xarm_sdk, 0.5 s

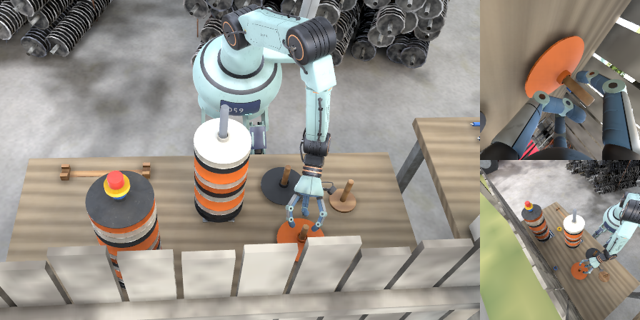R 526 158 44, 77 -18 -61, 60 -13 79, 53, tips 0 28 103, 32 19 147, -33 18 146. Base. Camera 1224 -177 1335, -59 10 -80, 7 99 7
arm.set_servo_cartesian([525.6, 157.5, 43.5, 127.8, 0.4, 77.0])
arm.set_gripper_position(315)
arm.move_thumb(0.0, 28.1, 102.5)
arm.move_index(32.3, 18.9, 146.9)
arm.move_middle(-32.5, 18.4, 146.3)
base.move(0.0, 0.0, 0.0)

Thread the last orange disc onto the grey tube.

arm.set_servo_cartesian([547.1, 152.8, 21.9, 127.8, 0.4, 76.0])
arm.set_gripper_position(316)
arm.move_thumb(0.0, 28.5, 101.7)
arm.move_index(33.2, 18.1, 147.6)
arm.move_middle(-32.6, 18.5, 146.2)
